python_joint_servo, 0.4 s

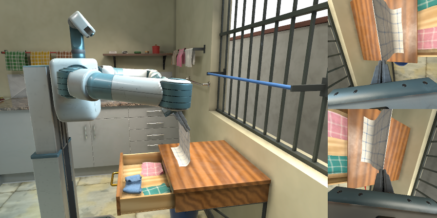R joints 87 35 -92 129 56 -91 5, 578 -121 1028, 49 0 -87, 87 0 49, 2. L joints 86 33 -91 128 55 -93 5, 578 108 1027, 49 1 -87, -87 0 -49, 2. Torso joints 772. Base. Camera 302 -1116 1372, 15 96 -23, 99 -16 -1
right.servo_j([1.514, 0.611, -1.607, 2.258, 0.971, -1.591, 0.080])
right.gripper.move(0.002)
left.servo_j([1.495, 0.574, -1.589, 2.242, 0.966, -1.621, 0.091])
left.gripper.move(0.002)
torso.move(0.772)
base.move(0.000, 0.000, 0.000)

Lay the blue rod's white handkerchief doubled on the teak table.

right.servo_j([1.475, 0.606, -1.629, 2.164, 0.919, -1.526, 0.019])
right.gripper.move(0.000)
left.servo_j([1.458, 0.571, -1.610, 2.149, 0.913, -1.555, 0.028])
left.gripper.move(0.000)
